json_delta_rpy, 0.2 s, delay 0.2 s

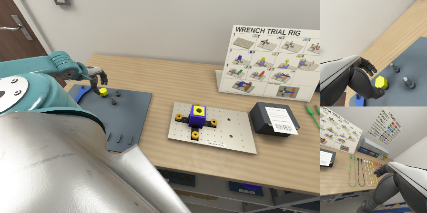R 537 -279 344, 1 1 -100, 100 0 1, 96, tips 15 -12 123, 21 106 124, 4 106 125. L 222 616 65, 3 4 -100, -75 -66 -5, 48, tips 15 -15 125, 24 -78 126, 6 -79 126. Base. Head 50 50. Camera 105 59 518, 42 49 -76, 76 -65 0

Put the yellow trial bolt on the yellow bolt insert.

{"left": {"position": {"x": 0.1, "y": 0.3, "z": -4.1}, "grip": 0.48}}
